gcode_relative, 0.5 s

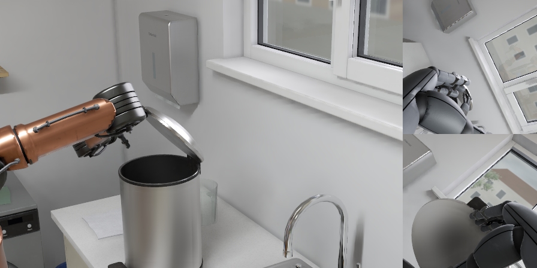R 644 -260 1397, 76 -23 -62, 59 -19 79, 81, tips 13 -10 103, 18 89 104, 3 91 105, -10 88 103. L 423 96 1713, 5 -98 17, -91 3 42, 81, tips 13 10 103, 18 -89 104, 3 -89 105, -11 -90 102. Camera -982 -956 1972, 91 27 -32, 28 -96 -2

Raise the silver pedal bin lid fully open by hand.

T1 G91 G1 X68.2 Y-66.5 Z53.6 A0.3 B1.5 C0.7 S80.6
T1 M100 (ring) -0.6 2.4 -0.6
